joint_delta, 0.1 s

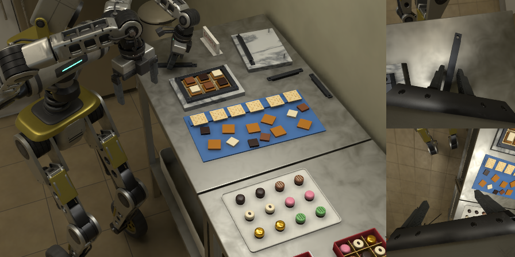R joints 136 4 -105 70 136 -97 63, 403 21 314, 0 0 -100, 0 100 0, 110. L joints 79 133 -98 133 99 -90 41, 82 418 15, -27 -26 -93, -69 72 0, 30. Torso joints 397. Base. Camera 1409 -709 1329, -53 49 -69, 71 71 -4

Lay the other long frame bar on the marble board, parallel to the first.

R500499500499500499500500 L499500499500499502500470 B500500500
